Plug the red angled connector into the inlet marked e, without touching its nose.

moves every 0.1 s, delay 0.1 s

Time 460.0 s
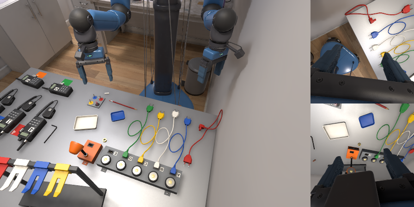C551 R441628384506596474599498513094e460598471 L558630388497599485418489444094e571599471

hold
B501499500
B505496498
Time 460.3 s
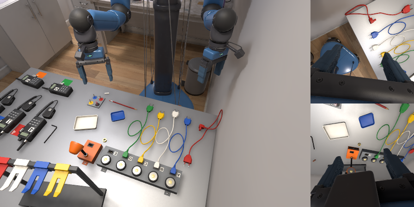C551 R441628384506596474599498513094e460598471 L558630388497599485418489444094e571599471

B510492497
B514488495
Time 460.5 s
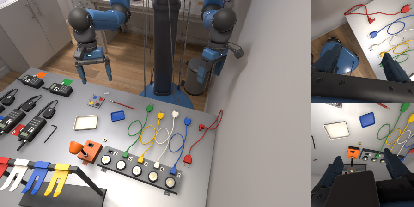C551 R440628384505596474599498512094e459598470 L556629387497599484417489445094e570599470

B518484494
B522480493
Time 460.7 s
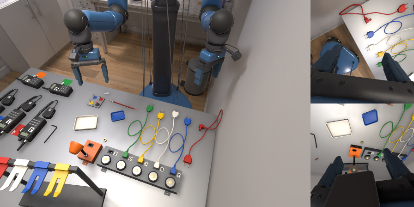C551 R436628381505596474599498511094e456598468 L552630384497599484417489445094e568599467

B526477492
B529475490
